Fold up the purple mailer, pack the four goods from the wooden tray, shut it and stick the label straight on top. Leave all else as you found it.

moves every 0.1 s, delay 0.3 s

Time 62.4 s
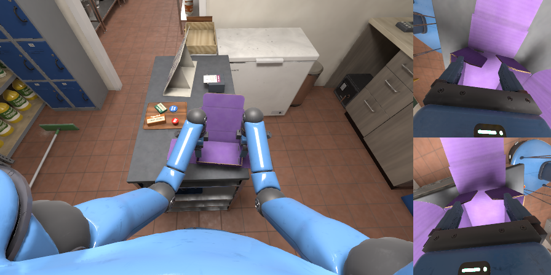C557 R547686360500600500491500400094e554641282 L493687358500600498503502600079e464643287

R499509500499500500464 L500485501502498499464
R499509499 L501489501503486498500
R500508499499500501484 L501497502504474496500
R500507499 L500501502504469495500
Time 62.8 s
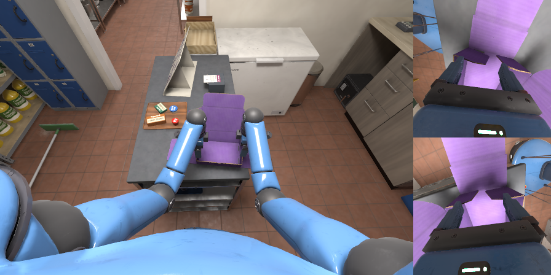C557 R548686359500600500491500400075e554641281 L493684357500600499502501600080e464643285

R500507499 L499501502504468496500
R500509500 L500501502504468496500
L500502502504468495500
R500509499 L500502504504467495500
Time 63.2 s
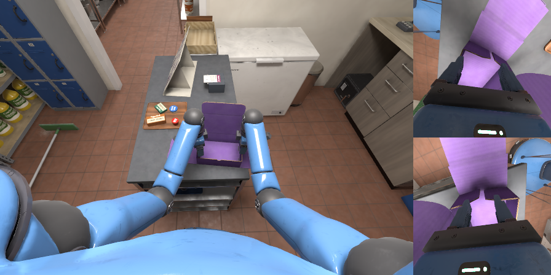C557 R548688359499600500491500400052e554641281 L493683358505600506464496593080e462645282

L500502504503467495500
L500501504503468496500
L499502503504468496500
L499501503504468495500
